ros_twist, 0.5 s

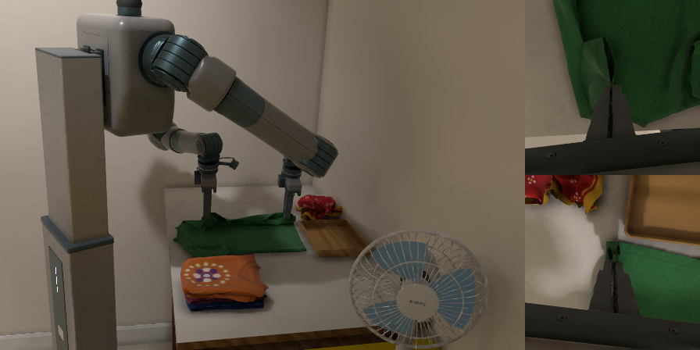R 613 -55 834, 10 18 -98, -47 -86 -20, 4. L 335 43 860, 8 14 -99, -47 -87 -16, 3. Base. Camera -527 -1308 1539, 60 74 -32, 79 -62 5

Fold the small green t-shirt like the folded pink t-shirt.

right_twist: {linear: {x: -0.015, y: -0.027, z: -0.033}, angular: {x: 0.19, y: -0.10, z: 0.00}}
right_gripper: {position: 0.002}
left_twist: {linear: {x: -0.020, y: -0.051, z: -0.066}, angular: {x: 0.13, y: -0.08, z: 0.00}}
left_gripper: {position: 0.000}
cmd_vel: {linear: {x: 0.000, y: 0.000}, angular: {z: 0.000}}
